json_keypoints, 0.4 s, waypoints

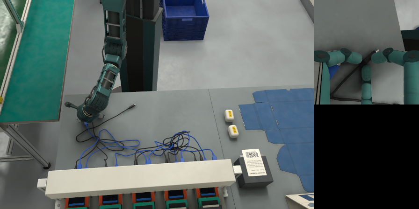R 357 -46 5, -44 -28 -85, -82 50 26, 20, tips 0 -18 136, 16 10 136, -15 8 135. Base. Camera 838 427 1086, -50 -15 -85, -35 94 4
{"arm": {"points": [409.8, -12.8, 107.6, 373.4, -56.3, 0.0, 340.8, -36.4, 10.3], "thumb": [0.0, -18.3, 136.0], "index": [16.5, 9.5, 136.2], "middle": [-14.7, 8.5, 135.4]}, "base": [0.0, 0.0, 0.000]}

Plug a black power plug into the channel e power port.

{"arm": {"points": [409.8, -12.3, 103.9, 367.4, -52.8, -1.6, 345.4, -39.4, 5.4], "thumb": [0.0, -10.9, 136.3], "index": [10.1, 5.7, 136.8], "middle": [-9.6, 5.8, 136.5]}, "base": [0.1, 0.0, 0.000]}
